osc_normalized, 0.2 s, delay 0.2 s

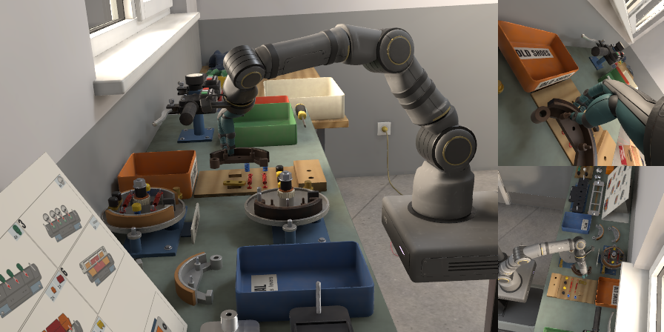R 537 56 103, 0 0 -100, 30 -95 0, 4, tips 12 30 104, 20 47 106, 5 47 105. Base. Camera 469 1172 463, 2 -94 -34, -100 -1 -5

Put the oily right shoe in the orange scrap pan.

[-0.007, 0.006, 0.004, 0.000, 0.000, 0.000, 1.00, 0.000, 0.000, 0.000, 0.000, 0.000, 0.000, 0.000, 0.000, 0.000, 0.001, -0.004, -0.001]
